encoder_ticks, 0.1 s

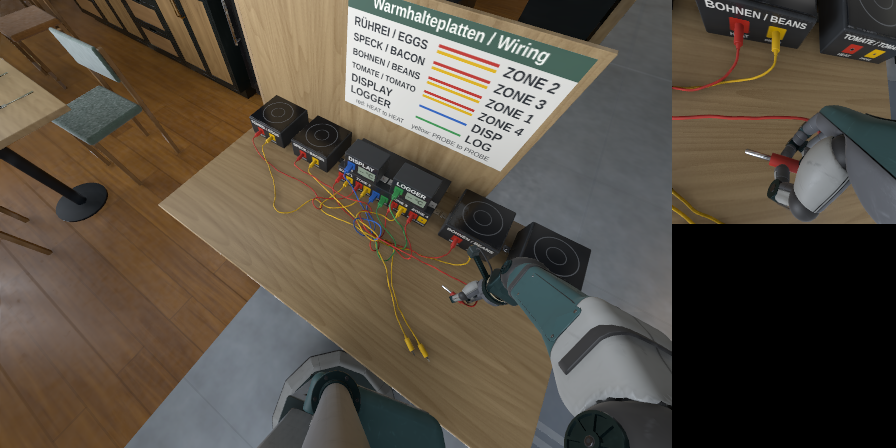R joints -72 38 103 39 40, 172 464 889, -51 -31 -80, 68 43 -60, 1, tips 17 36 106, 18 59 108, 6 45 62. Torso joints 646. Base. Head 108 62. Camera -80 234 1579, -15 45 -88, 95 31 0
1224,2476,3222,2487,2504,1,17,36,106,18,59,108,6,45,62,646,0,0,2048,3280,2753

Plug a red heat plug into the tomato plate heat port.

1245,2455,3266,2415,2671,0,19,43,102,19,52,104,6,45,62,646,0,0,2048,3280,2753
